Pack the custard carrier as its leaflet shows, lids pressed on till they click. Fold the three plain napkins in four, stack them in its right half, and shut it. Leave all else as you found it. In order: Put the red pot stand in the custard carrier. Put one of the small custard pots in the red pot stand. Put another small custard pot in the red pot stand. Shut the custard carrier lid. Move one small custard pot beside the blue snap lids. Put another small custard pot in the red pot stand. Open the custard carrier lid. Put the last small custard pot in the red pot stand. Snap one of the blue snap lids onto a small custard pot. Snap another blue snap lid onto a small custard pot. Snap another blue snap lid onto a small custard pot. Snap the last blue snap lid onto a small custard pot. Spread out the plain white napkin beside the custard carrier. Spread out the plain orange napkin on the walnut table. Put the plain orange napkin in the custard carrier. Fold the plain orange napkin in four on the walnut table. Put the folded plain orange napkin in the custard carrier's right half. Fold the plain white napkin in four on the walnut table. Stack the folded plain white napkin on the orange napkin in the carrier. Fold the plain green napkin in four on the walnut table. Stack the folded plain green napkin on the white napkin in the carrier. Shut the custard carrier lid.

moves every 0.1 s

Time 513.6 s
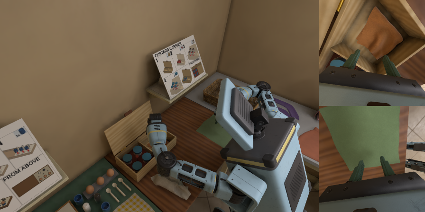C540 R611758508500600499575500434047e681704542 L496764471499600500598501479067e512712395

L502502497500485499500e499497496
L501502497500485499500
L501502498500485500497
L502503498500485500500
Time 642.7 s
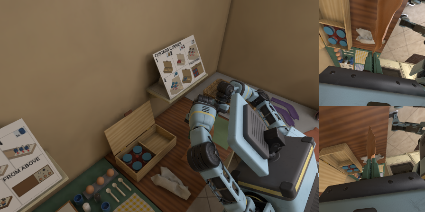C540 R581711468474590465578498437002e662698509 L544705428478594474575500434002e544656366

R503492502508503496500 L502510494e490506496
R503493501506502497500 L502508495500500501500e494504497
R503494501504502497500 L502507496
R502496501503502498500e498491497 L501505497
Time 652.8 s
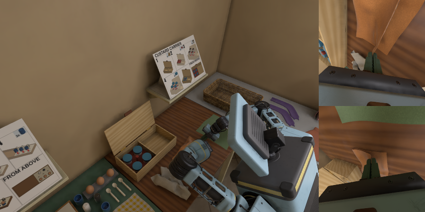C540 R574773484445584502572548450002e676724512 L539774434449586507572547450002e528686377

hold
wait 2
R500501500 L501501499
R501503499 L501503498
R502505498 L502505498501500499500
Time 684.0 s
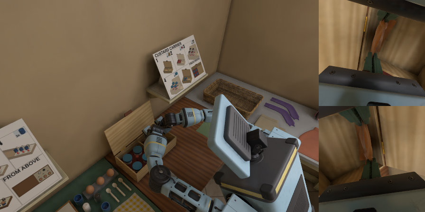C540 R496759494458583536437445555003e596713482 L480759476467582547563556446003e503709374

R507504493497500497500 L508504494498500497500
R507505493497500497500 L507505494497500497500
R507506494497500497500 L507506494497500497500
R507507494497500496500 L507507494497500497500
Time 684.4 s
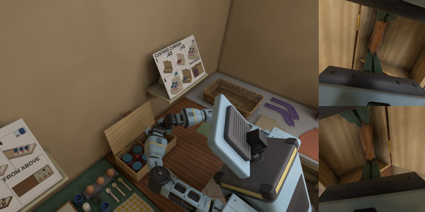C540 R500761491463587532435451557003e597714483 L484762473472586543565550443003e503710373

R507507494497500496500e500498500 L507508494497500496500
R507508494496500496500 L507509494496500496500
R507508494496500496500 L507508494496500496500
R507509494496500496500 L507508495496500496500
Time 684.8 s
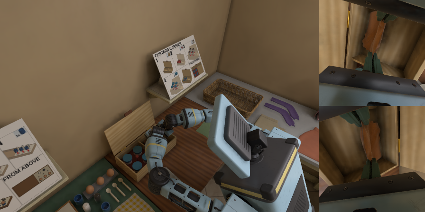C540 R503765488468591527432458560003e597714483 L487765471477589538568543441003e503711373

R507508494497500496500 L506508494496500496500e501500502
R507509494497500495500 L507509494497500495500
R506509494496500495500 L507509494497500495500
R506510494496500496500 L506510494496500495500
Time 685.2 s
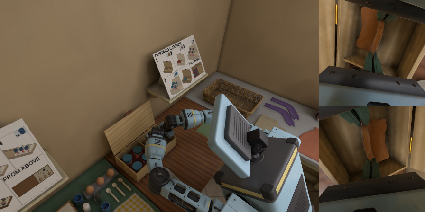C540 R505769486475594522429466562003e597715482 L490769468484593533571535439003e503712373

R506509494496500496500 L506509495496500496500
R506509495496500495500 L506509495496500496500
R505509495496500495500 L506510495495500495500
R506509494496500495500 L505510495496500495500
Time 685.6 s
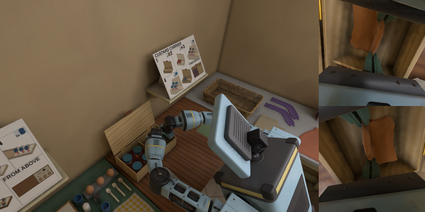C540 R508773483481597517427475564003e596717481 L493774466490596527573525437003e503714374

R506509495496500496500 L506510495496500496500
R505508496496500496500 L505508496496500496500
R504506497497500497500 L504506497497500497500
R503505498498500498500 L502504498498500498500
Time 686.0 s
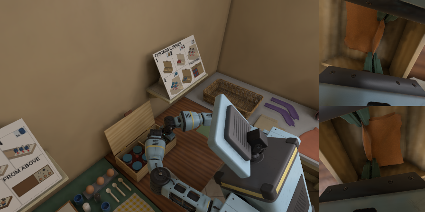C540 R510776481486598511426482565003e595719480 L494777464495597522574519436003e504716375

L501502499
hold
hold
L500500499500500500503
R500500499500501500507 L500500499500500499507
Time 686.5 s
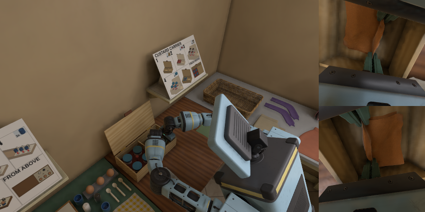C540 R510776481487599511426483565003e595719480 L495777464496597522574518435003e504717375

R500500499500501499500 L501500499
R501500499499500499508 L501500498499501499505
R501500499499500499500 L502500497498501499500
R503499498499500498500 L503499497498500498500
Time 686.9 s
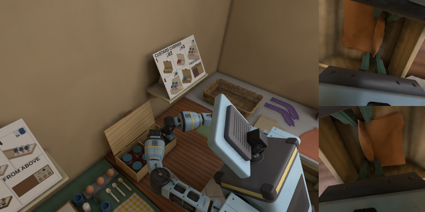C540 R511776481488599510426484566015e595719480 L495777463497598521574516435015e504717375

R504498496498500497500 L504498497498500498500
R504496496497500497503 L504496496498500497503
R505494496498500498500 L505494495498500497500
R505492496498500498500 L505492495498500498500
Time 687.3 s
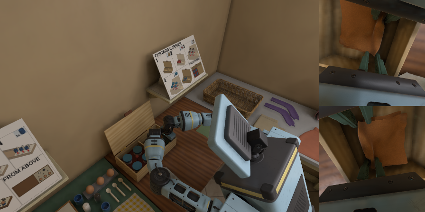C540 R513775479492599507425489566018e595719480 L497775461501598518575511434018e504716375

R504489496498500498500 L505489496498500498500e500490501
R504486496498500498505 L504486497498500498505
R503481497 L503481497
R502477498500500499505 L502478498500500499506
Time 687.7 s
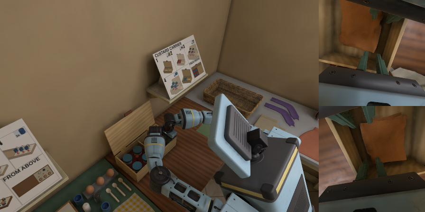C540 R514768478495600505425493566023e595715480 L499769460504599515575508434023e504712374

R501474498 L501474498
R501473498500500500507 L502473498500500500506
R502474498501500501500 L503473498500500501500
R503474497502500502507 L503474497501500502508
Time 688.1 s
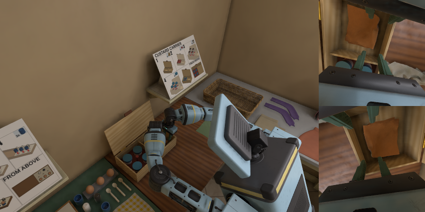C540 R515757477494600506425492566035e595709480 L500758459504599516575508434035e503707373

R503474495502500503500 L502474495502500503500
R503475495502500503504 L502475494503500503503
R502481496e503492502 L503481496502500502500e498486492
R501487497501500501500e500495500 L502488497501500501500
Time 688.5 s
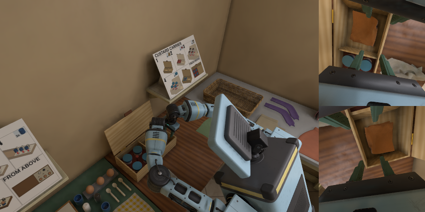C540 R516746475490599508426487566046e597704482 L501747457499598519574513435046e502701369

R500494499e501496500 L500494499
hold
hold
hold
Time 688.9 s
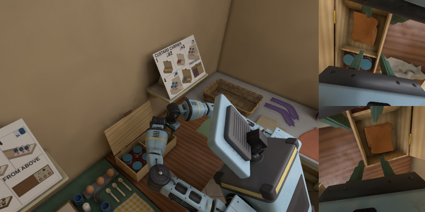C540 R516745474490599509426486566046e597703482 L501746457499598520574514435046e502700369

R501500500 L500500499500501500500
R502499499500498500500 L500500498500502500500
R504499499500497499500 L500500497499503500500
R506498500500495499500 L500500496499504500500
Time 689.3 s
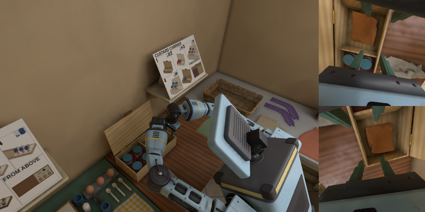C540 R517744474490599509424487564046e598703483 L501746456500598519573513433046e502700368

R508497500499493498500 L499499495499506500500
R509497499499492498497 L499499493499507500500
R510497499499491498500 L499500492498508500500
R511496499498490497500 L499500491498509500500
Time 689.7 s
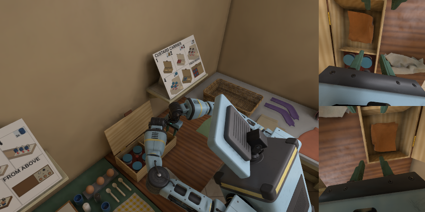C540 R521743474492599507417490554043e601703485 L501745453502599517565512425046e501700367

R512496499498490497500 L499500492498510500500
R512496499499490498500 L499500491497510500500
R512496499499490498500 L499499491497509500500
R513496499499489497500 L499499491498509500500
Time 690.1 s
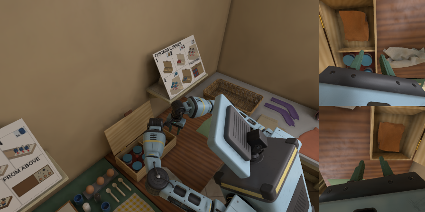C540 R526741474495600504409494541043e604702488 L500745449504599513553509416046e500701365

R513496499499489497500 L499500491498510500500
R512495499498490498500 L498500491498510500500
R511495500498489498500 L498500491498510500500
R511495500499488499500 L499501490498510501497e498498493
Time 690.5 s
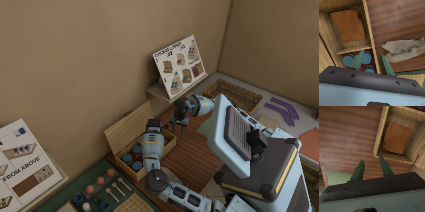C540 R532739473498600501403498525043e607702491 L500745445506599510540506408046e499701363

R510496499499487500500 L499502490498511501500e498498493
R511496499499486501497 L498502490499512501500e498498495
R510496499498486502500 L498503490499512501500e497501492
R510495500498485503500 L498503489498512501500
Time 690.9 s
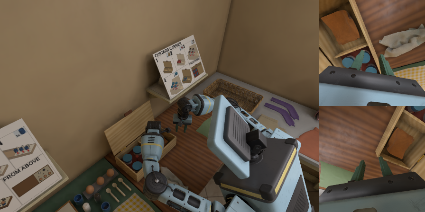C540 R537738473496600498400496504040e611703494 L499746440505600506523505403043e498701360

R509493500498485504500 L498501490499512501500
R509497500498485503500 L498506489498513501500
R508494500498484503500 L498503489499513501500
R509495500498484504500 L498503489499513501497
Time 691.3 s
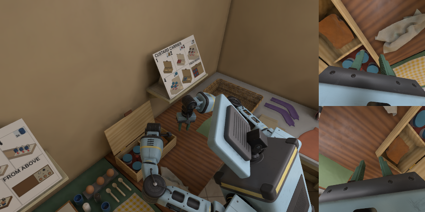C540 R540735473492599494402490480040e616703498 L498747436505600503503503400043e497702357

R510495500498485504500 L497503489498513501500
R510495500498485503500 L498504490498513501500
R509495500498484504500 L498504490499512501500
R508495500498484505500 L498504490499512501500
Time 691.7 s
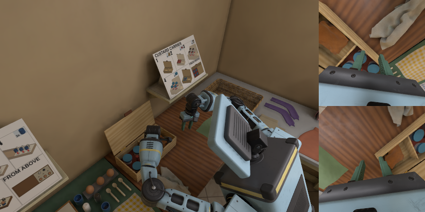C540 R545733473487599488411483458040e622705501 L497749431504600501483501401040e496703354

R508496500499485505500 L498504490499513501500
R507496500499484505500 L498505491500513501500e497501491
R506496500499484506500 L498506492500512501500e498500492
R506496501499484507500 L498506493500512501500e498501493
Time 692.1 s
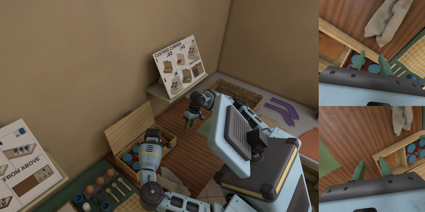C540 R548731473482597483426475438040e627707503 L496751427502600499464500407040e495704350

R506497501500484508500 L498507493500512500500
R506496501500484509500 L498507493500512500500
R505497501500484508500 L498507493500512501500
R505497501499484508500 L498507493500512501500
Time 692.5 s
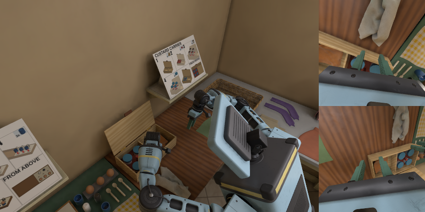C540 R550729474475594478447467422040e632710506 L495754424501600499448500415040e494705347

R505497501499483508500 L498507493500512500500
R506496501500483509497 L498507494500512500497
R506497500500484509500 L498507494501512501497
R506497501500485508500 L499507494501511501500
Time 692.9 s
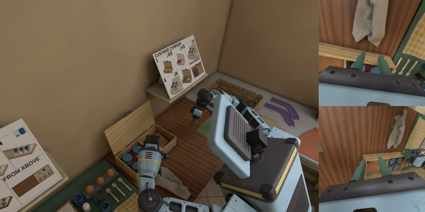C540 R553728474469590470473461412037e637713507 L494757421500600500433500426037e493708344

R505497500500485508500 L499506495500510500500
R504497500500485509500 L499506495500509500500
R503498501500486510500 L499506496500508501500e499501494
R503499501501488510500e511507502 L499506497500506501500e499499497
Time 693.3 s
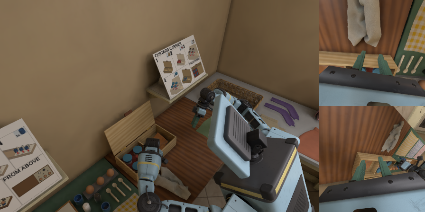C540 R555726474464586462500460409037e641717508 L494760419500600500423500437037e493709341

R503498501501488510500 L499505499500504500500
R502498500501488511500 L500505500500503500500
R502501500501489511500 L500508499500503500500
R502499501501490511500 L500505500500503500500
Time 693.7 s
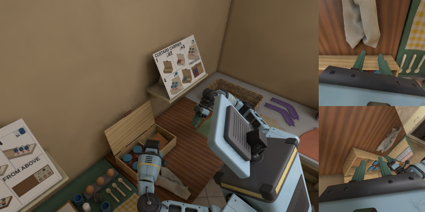C540 R556726475458580457522463410037e646720509 L494763418499600500419500441037e493710341

R502499501501490511500 L500505499500502500500
R502500500501489511500 L500506499500502500500
R502499500501489511500 L499506499500502500500
R502499500501489510500 L499506499500502500500
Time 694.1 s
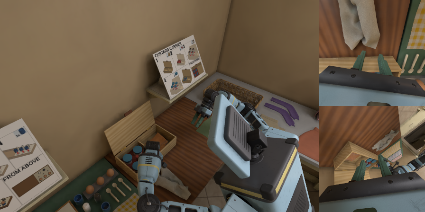C540 R557725475452573451543470415037e650725509 L494765418500600500417500444037e493711341

R502499500500490510500 L500505500500502500500
R502500500500492509500 L500504500500502500500
R502499500501493507500 L500503500500502500500
R502499500501494505500 L500503499
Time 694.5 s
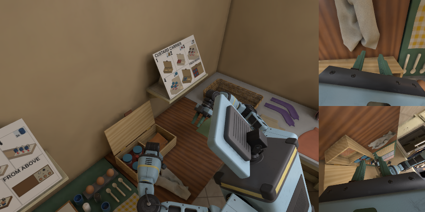C540 R558725475450566445557478421037e652728509 L494767418499600500415500447037e492712340

R501500500500496504500 L500502499500501500500
R500500500500498502500 L500501500
R500500500500499501500
hold
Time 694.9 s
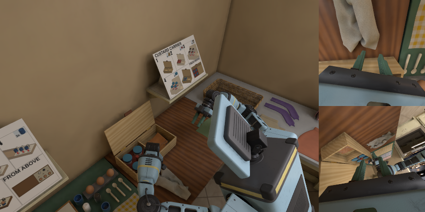C540 R558725475449565443561481423037e653729509 L494768418499600500415500447037e492712340

hold
hold
L500503500
L500506500500501500500
L500509499500502500500
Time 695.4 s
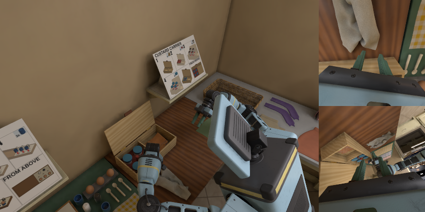C540 R558725475449564443561480423037e653729509 L494769418500600500415500448037e492713340

L501513498500502500496
L501516498500502500500
L501516499500502500500
L501515499500502500500
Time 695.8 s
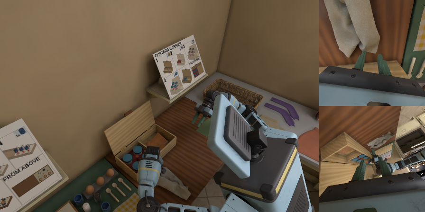C540 R558725475449564443561480423037e653729509 L494775417500600500413500451033e492716340

L501513499
L500511499500501499500e500501500
L500508500
L500505501
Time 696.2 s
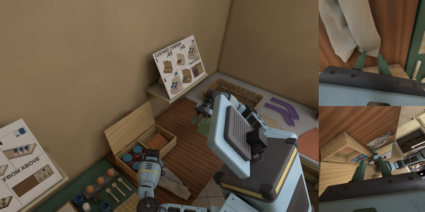C540 R558725475449564443561480423037e653729509 L494780417500600500412500452033e492717340

L500504500
hold
hold
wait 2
L500502500
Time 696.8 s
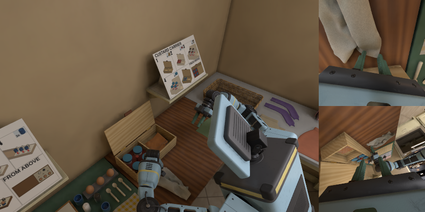C540 R558725475449564443561480423037e653729509 L494781417500600500412500452033e492718340

L500503500
L500504500
L500503500500500501497
L500503500500500501509
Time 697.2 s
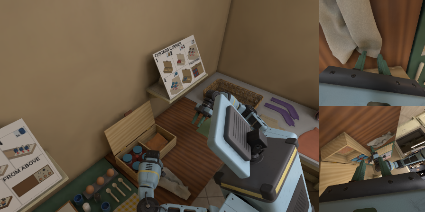C540 R558725475449564443561480423037e653729509 L494783417500600500412500452032e492718340

L500503500500500500500
hold
hold
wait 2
L500503500500500500492
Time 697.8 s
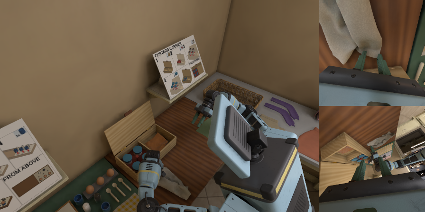C540 R558725475449564443561480423037e653729509 L494783417500600500412500452032e492719340

hold
hold
hold
L500504499500500500493
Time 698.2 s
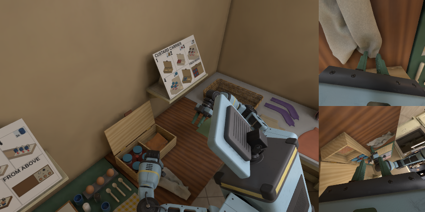C540 R558725475449564443561480423037e653729509 L494783417500600500412500452024e492719340

hold
hold
hold
L500504499499500500493
hold
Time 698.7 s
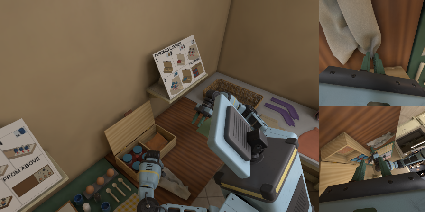C540 R558725475449564443561480423037e653729509 L495783417500600500412500452011e492719340

L499503500
hold
L500504500500500500495
L500504499500500500495
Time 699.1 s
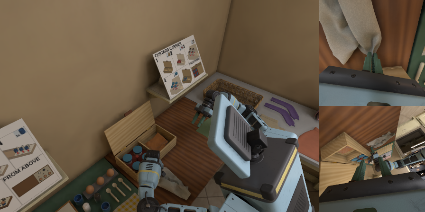C540 R558725475449564443561480423037e653729509 L494783417500600500412500452004e492719340

hold
L499503499
hold
hold
L500504499
hold
hold
hold
hold
L499503499
hold
hold
L500504499
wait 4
L500503499
hold
hold
hold
L499504499
hold
hold
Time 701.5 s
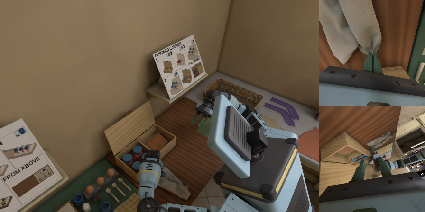C540 R558725475449564443561480423037e653729509 L495783417500600500412500452002e492719340

hold
L500503499
hold
hold
L500504499
hold
hold
hold
L500503499
hold
hold
L500504499
hold
hold
hold
hold
L500503499
hold
hold
L500504499
hold
hold
hold
hold
L500503499
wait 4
L500501499
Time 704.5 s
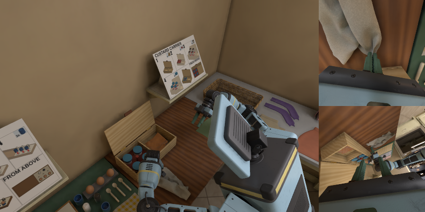C540 R558725475449564443561480423037e653729509 L495783417500600500412500452002e492719340

R500500500500499501500 L500499499
R500500500499499502500 L500496499
R500500501499499502500 L501492500500499500500
R500500501499499503500 L501489500
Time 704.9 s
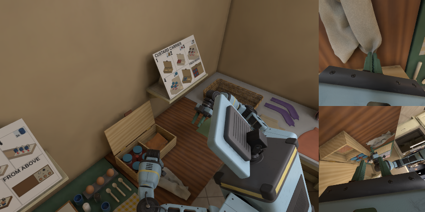C540 R558725475448562441563481425037e653730509 L495780417500600500413500451002e492718340

R500500500499499503500 L502486499500497500500
R500500499499499503500 L503484499500496500500
R500499499498499503500 L504482499500494500500
R500500500498499504500 L505479499500493500500
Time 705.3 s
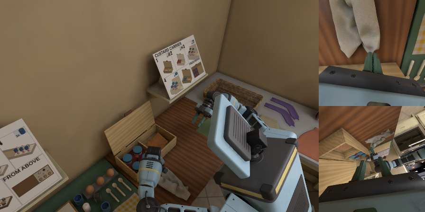C540 R558725475446558439565483426037e654732508 L496773416500600500416500445002e492715339

R500500500498499504500 L506477499500492500500
R500499499499498503500 L507477499500491500500e501485501
R500499498499498503500 L506476499500490500500e501484501
R500500498498499504500 L506476499500490500500e501487500
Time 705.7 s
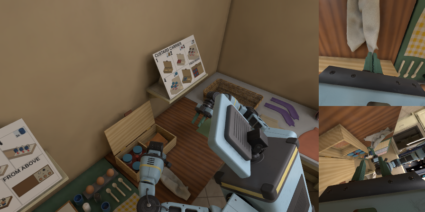C540 R558725474445554437568485428037e656733508 L499762416500600500425500434002e493709339

R501501499498499504500 L507477499499489500500e501490502
R501498499499499504500 L507475500500489500500
R500500499499499503500 L508477500500489499500
R500500499498499503500 L508477500500488499500
